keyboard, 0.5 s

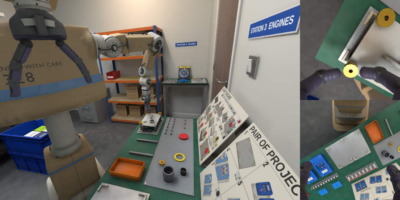R -228 59 319, 0 100 0, 75 0 66, 126, tips 0 -74 146, 0 74 147. L -45 439 942, 0 100 0, 30 0 -95, 28, tips 0 23 130, 0 -22 130. Base. Camera 1287, -2 34 94, 100 7 0

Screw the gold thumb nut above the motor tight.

L> a1 s1 q60
